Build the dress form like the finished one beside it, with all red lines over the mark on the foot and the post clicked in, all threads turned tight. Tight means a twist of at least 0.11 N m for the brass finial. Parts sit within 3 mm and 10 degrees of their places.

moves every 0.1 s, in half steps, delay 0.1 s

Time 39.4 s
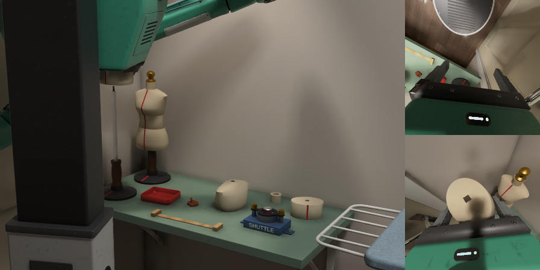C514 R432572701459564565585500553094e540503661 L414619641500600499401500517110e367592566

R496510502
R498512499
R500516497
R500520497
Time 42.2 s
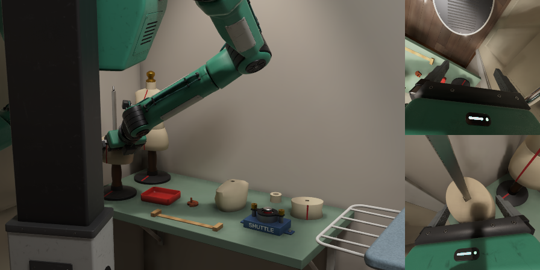C514 R430633703459564565585501553110e528547650 L414619641500600499401500517110e367592566

hold
R511480481
R522462461
R532452451
R537450447
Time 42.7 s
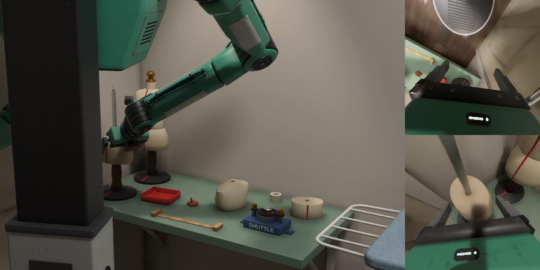C514 R433628698459564565585501553110e533545650 L413619641500600499401500517110e368592566

R554462452502496501500
R573478460505490504500
R591494464505486504500
R600504467505482504490
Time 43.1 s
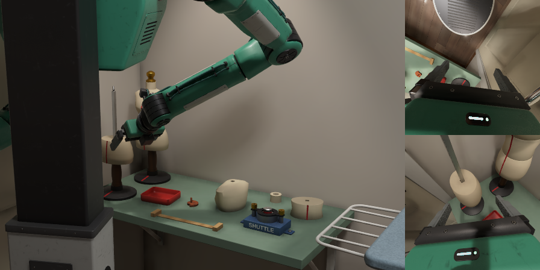C514 R447621688455562564582501557110e548540645 L413619641500600499401500517110e367592566

R602510466505482504500
R602514466503484503500
R602516466500484500500
R601518468498484499500
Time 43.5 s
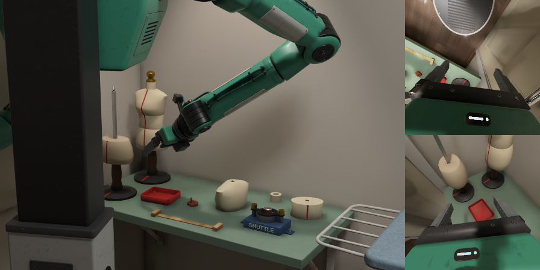C514 R469624681446559559574501567100e568537629 L414619641500600499401500517110e368592566

R603518469498484499500
R601518471498486499500
R600520469497486497500
R600522469497486495500
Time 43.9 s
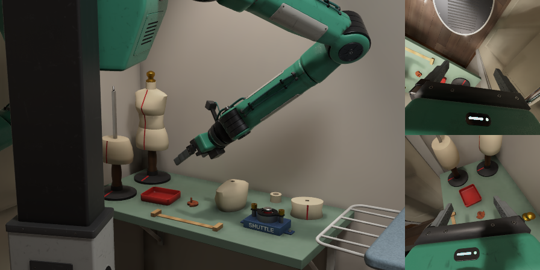C514 R491628675440561552566501575100e582534611 L414619641500600499401500517110e368592566

R604522471495488493500
R606520472495488493500
R603520472494488492500
R604520473495488490500
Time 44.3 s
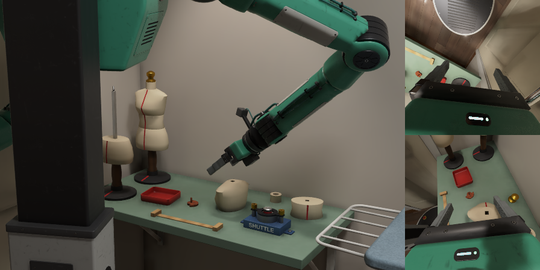C514 R514633669439566544559500581100e588536590 L414619641500600499401500517110e368592566

R602518476495488490500
R603520475493488489500
R606520477492488488500
R606518477492488488500e507484498
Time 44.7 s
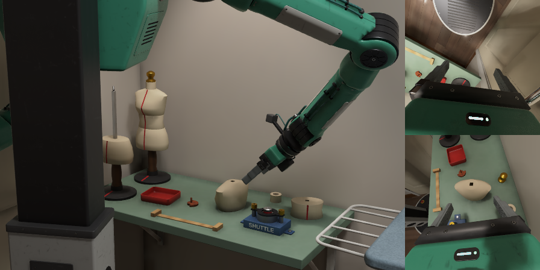C514 R537638664440572535551500586100e591534581 L414619641500600499401500517110e368592566

R609518477493490486500
R606518480493490484500
R603516481492488482500
R599516482492488482500
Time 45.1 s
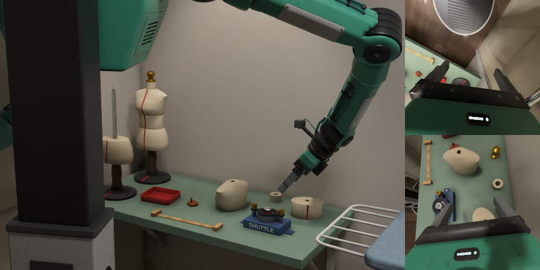C514 R561642659446580526544500590100e592531581 L414619641500600499401500517110e367592566

R583518486493490484500
R559516493496492486500
R531508495
hold
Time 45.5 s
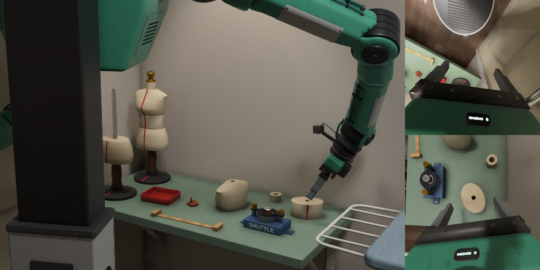C514 R577646657453586519537500593100e592531583 L414619641500600499401500517110e367592566

hold
hold
R498498499498500499500
R497500500
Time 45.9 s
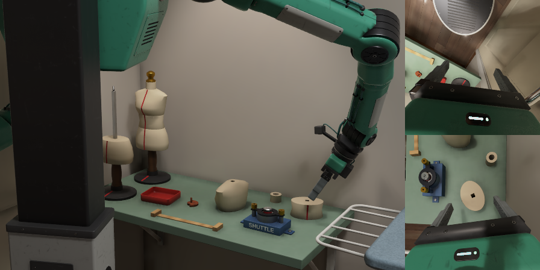C514 R578646657453586519537500593100e592532583 L414619641500600499401500517110e367592566

R489518507
R480538512501502498500
R474550512
R475550510
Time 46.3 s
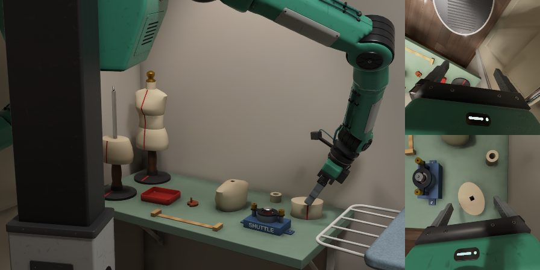C514 R575652659454587519538500593100e590535585 L414619641500600499401500517110e367592566

R481542507
R485530503
R492516501
hold
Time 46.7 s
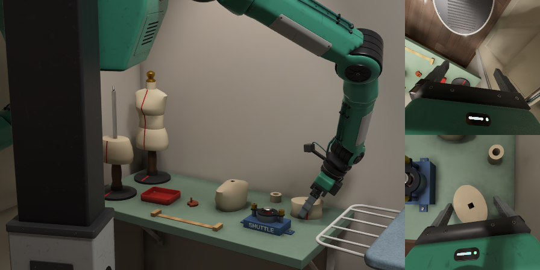C514 R572661660454587519538500592100e585543589 L414619641500600499401500517110e367592566

hold
R497496497500500500460
R497496497500500500460
R498498499500500500460
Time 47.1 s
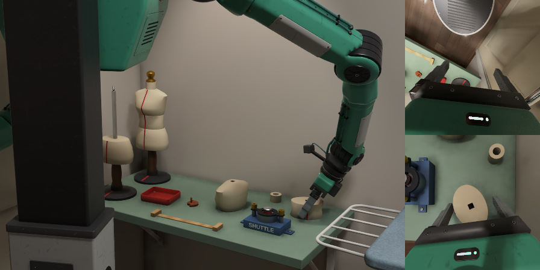C514 R572661660454587519538500592085e585543589 L414619641500600499401500517110e367592566

R498498499500500500460
R497498500500500500490
R497498500500500500490
R498498499500500500490
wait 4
R498476499e512480502
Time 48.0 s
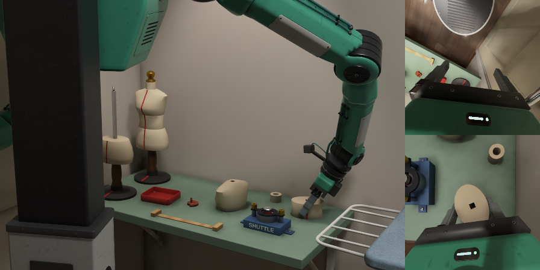C514 R572661660454587519538500592067e585543590 L414619641500600499401500517110e367592566

R494456500
R476446506500504500500
R454448511500506500500
R433446517500508500500
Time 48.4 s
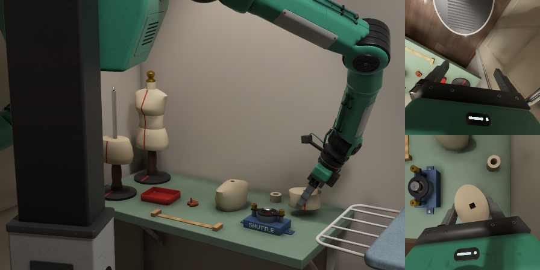C514 R569653661454587520540500592067e588537588 L414619641499600499401500517110e368593566

R417442524500508500500
R408438527502508501500
R407436526502506501500
R408438524499506502500
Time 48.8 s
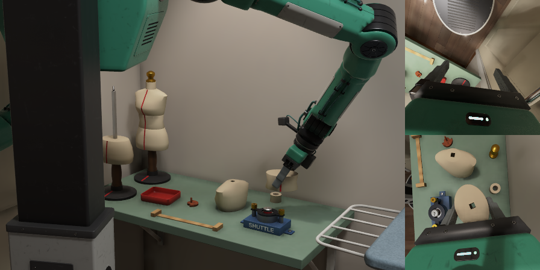C514 R551641666456587523545499589067e592529589 L414619641499600499401500517110e367593566

R405436524499506502500
R407434526500508500500
R408436524500508500500e497478534
R408434524499506502500e494482537
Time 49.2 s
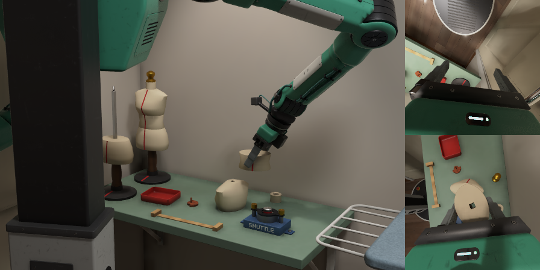C514 R532627672457587525550500587067e592524593 L414619641499600499401500517110e368593566

R410434523499506502500
R410434523500506500500
R410432523500506500500
R410432523500506500500
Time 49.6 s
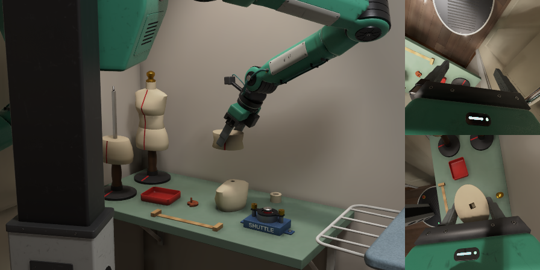C514 R513614677458587527553500585067e591521601 L414619641499600499401500517110e367592566

R411434521500506500500
R410432523500508503500e474502554
R408432524500508503500e471496562
R410434523500506500500
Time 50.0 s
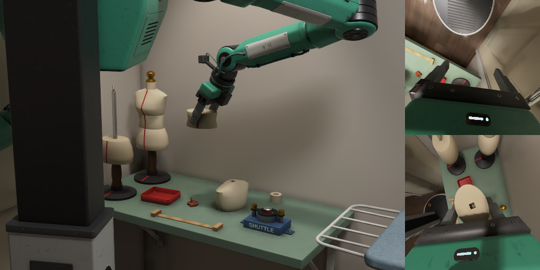C514 R494599683459587529558500582067e586522611 L414619641499600499401500517110e368593566

R408436521500506500500
R408438521500508500500
R407438523500508500500
R404440523500508500500e439496577
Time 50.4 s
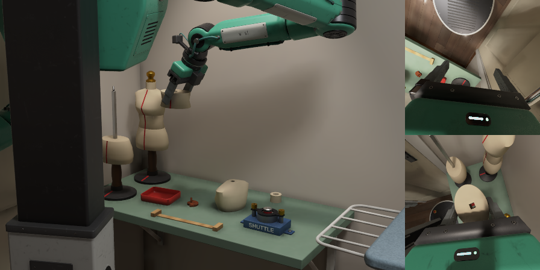C514 R475586688461587531562500578067e578522625 L414619641499600499401500517110e368592566

R402444522500508500500e434492578
R400448522500508500500e424494577
R400454522500510500500e418500572
R401466521501510498500e414500566
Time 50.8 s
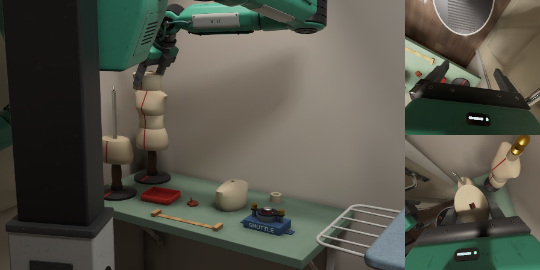C514 R454575693463587533567500574067e564521642 L414619641500600499401500517110e368593566

R404478520503512500500e412502559
R419490518502512501500
R439500513500512500500
R468502507500508500500
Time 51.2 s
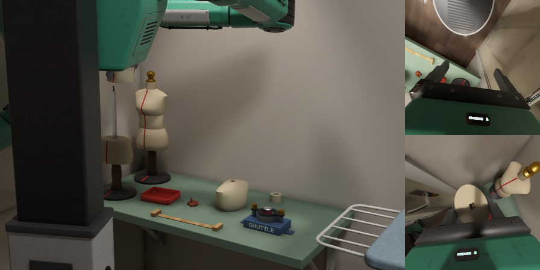C514 R435571698466587537573500568067e546522654 L413619641500600499401500517110e368592566

hold
hold
hold
R500498497
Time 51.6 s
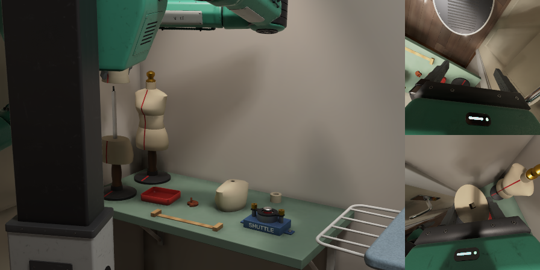C514 R433571699467587538575500566067e541523657 L414619641500600499401500517110e367592566

hold
hold
R498498499
hold
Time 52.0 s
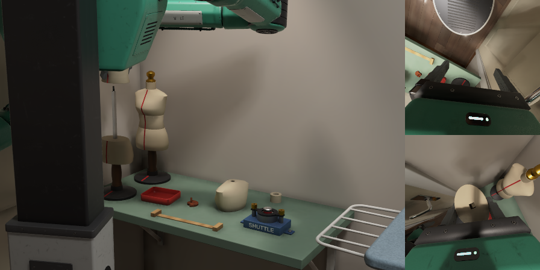C514 R433572699467587537575500566067e541523657 L414619641500600499401500517110e367592566

R500498497
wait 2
R496504502500494500500
R491508508501490498500
R489510509
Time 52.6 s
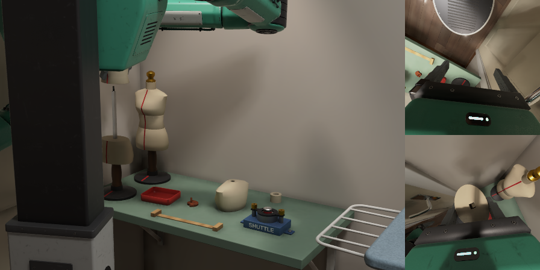C514 R432572699466587536573500568067e541523657 L414619641500600499401500517110e368592566

R491510508
R495510503
R497512500
R498516499
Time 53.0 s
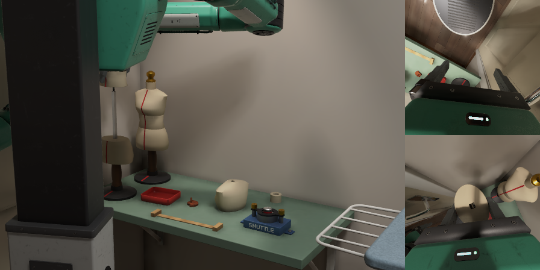C514 R430575701466587536572499570067e539524657 L414619641500600499401500517110e368592566

R501520498
R501526498
R500532497
R500544497
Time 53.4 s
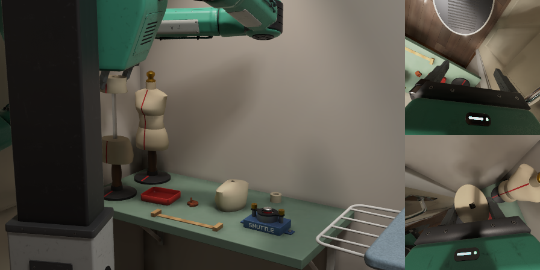C514 R430580701466587536572499570067e538526657 L414619641500600499401500517110e367592566

R500558497
R500576497502498501500e495536488
R500586497
R500590497
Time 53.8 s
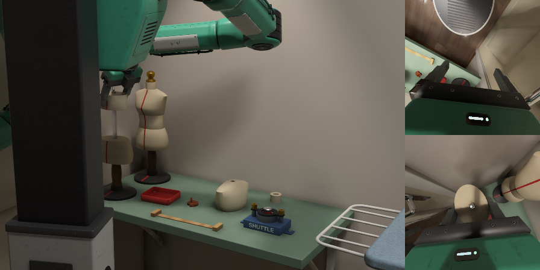C514 R431595701465587536571499570067e537533654 L414619641500600499401500517110e368593566

R500586497
R500574497
R500556497
R500536497e490512497
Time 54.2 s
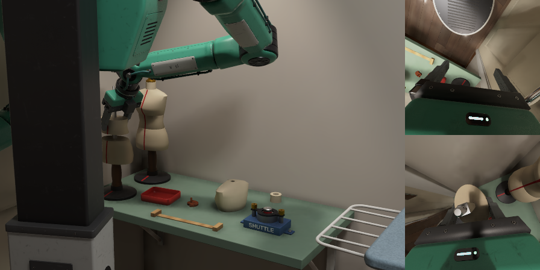C514 R431612701465586536571499570067e535543651 L414619641500600499401500517110e368593566

R500522497
R500508497
R500504497
hold
hold
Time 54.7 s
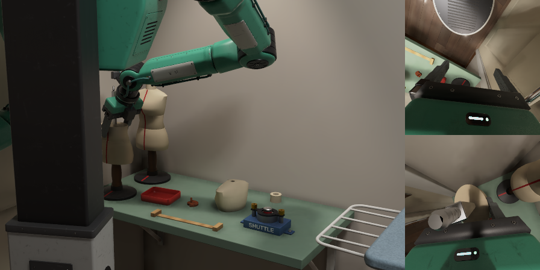C514 R430616701465586536571499570067e533544650 L414619641500600499401500517110e367592566

R500504497500500500518
hold
hold
hold
hold
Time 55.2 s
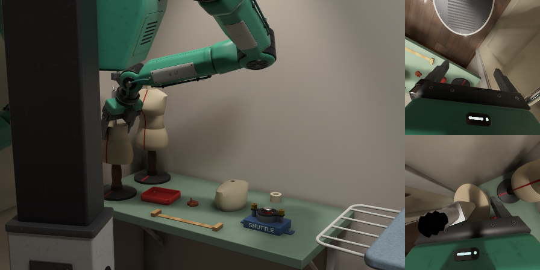C514 R430617701465587536571499570085e533545650 L414619641500600499401500517110e367592566

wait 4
R501498498
hold
R501498498
hold
hold
R509474487
R519450477
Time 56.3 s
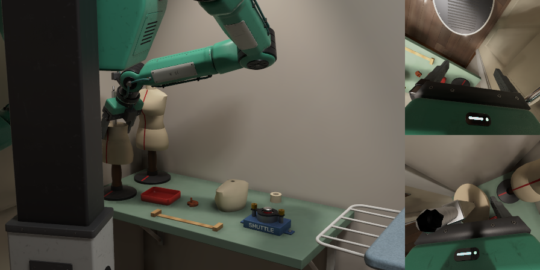C514 R431617701465586536571499570085e534545650 L414619641500600499401500517110e367592566

R525434471
R526436470499500502500
R532454475495500509500
R538478480492500522500e563488470
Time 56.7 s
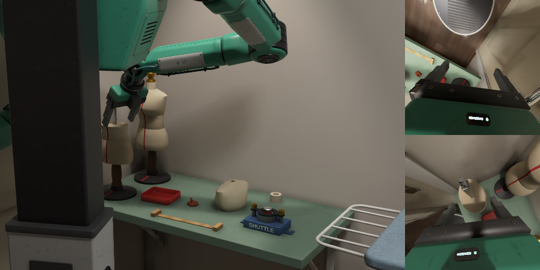C514 R435604696465586536571499570085e542540649 L414619641500600499401500517110e367592566

R540494484490500531500
R541498485490502536500
R543500484492504538500
R545500481493504536525
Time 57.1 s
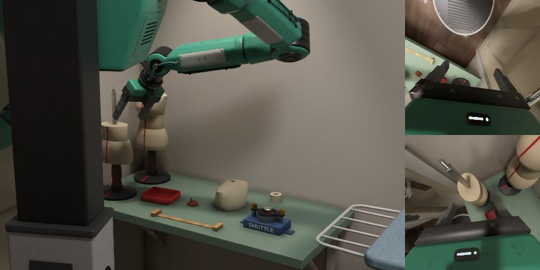C514 R444602693448580531570519569085e556539640 L414619641500600499401500517110e368593566

R550502482494506537500
R555506481497510537500
R562510480499514536500e553490440
R564512478500518531500e549480449
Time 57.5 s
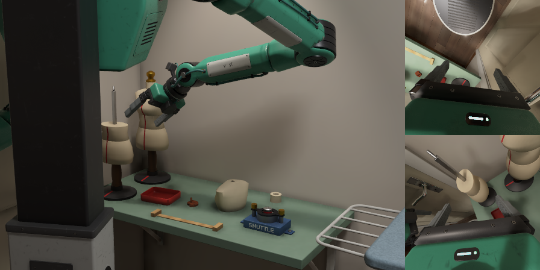C514 R455603689430564531565540565110e569540626 L414619641500600499401500517110e368593566

R562514482502520525500e540488450
R555516481503520518500
R552518482504522514500e525500453
R551518483502526510500e521480478
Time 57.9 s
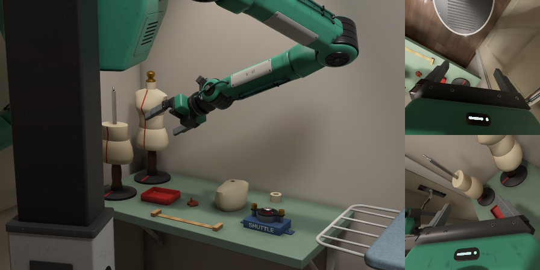C514 R469606685423549541564552556110e578538614 L414619641500600499401500517110e368592566

R554524483500530506500e517466499
R558528484500532500500e514468502
R558532484498534496500e510478501
R557534486495536493500e505484504
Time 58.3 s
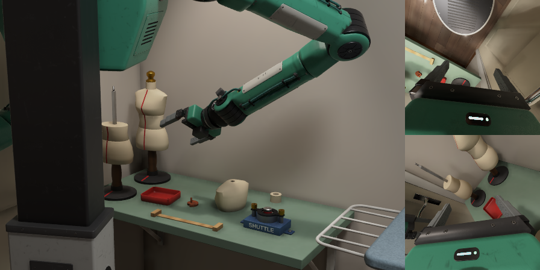C514 R481611682432545557572555542110e582532611 L414619641500600499401500517110e368592566

R553534485493536489500e502488507
R547532485490536487500e498492512
R542532488488534487500e493496518
R539532488486534485500
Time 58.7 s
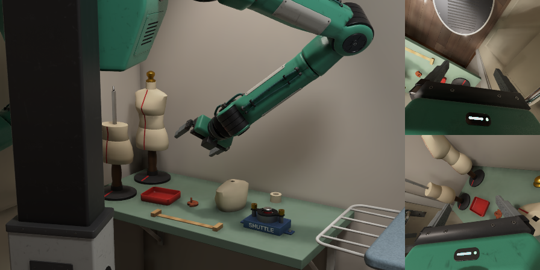C514 R493619679452552571584552518110e583530612 L414619641499600499401500517110e368593566

R537532487486532485500
R536530489486532485500
R533528489483532486500
R530526489482532484500e487518510
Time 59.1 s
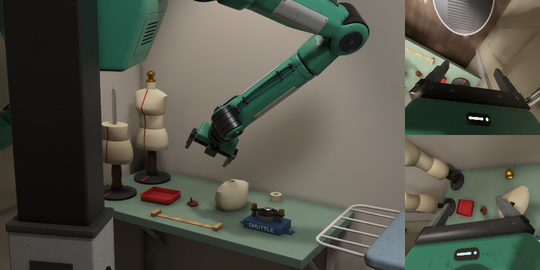C514 R501626677476563574590543492110e581530616 L414619641500600499401500517110e368593566

R528526489482530484500
R528528489480530486500
R526524491479530487500
R522522490479530487500
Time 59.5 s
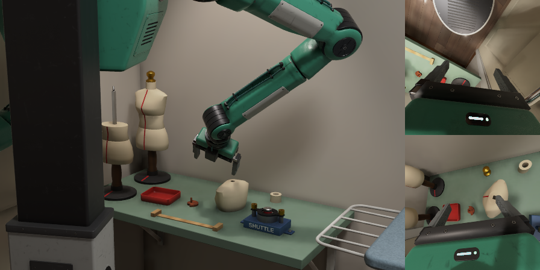C514 R508632675500574567589531466110e578533619 L414619641500600499401500517110e368593566

R520522488479528487500
R519520490478528486500
R516518493478528489500
R512514492479526490500
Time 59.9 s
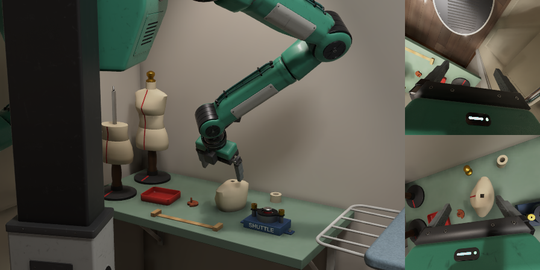C514 R513638673520583552581516444110e573535625 L414619641500600499401500517110e368593566

R509512492481522492500
R505506494484518494500
R501502496490512497500
hold
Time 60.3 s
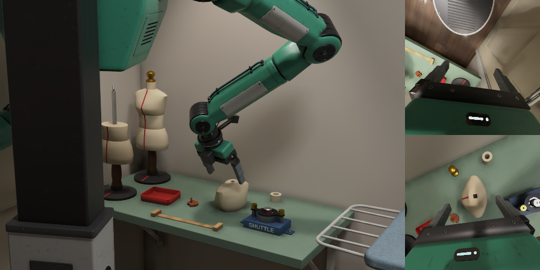C514 R516641672532588535571502430110e568537629 L414619641500600499401500517110e368593566

R497498497498500499500
R497498497
R498498499
R499508502
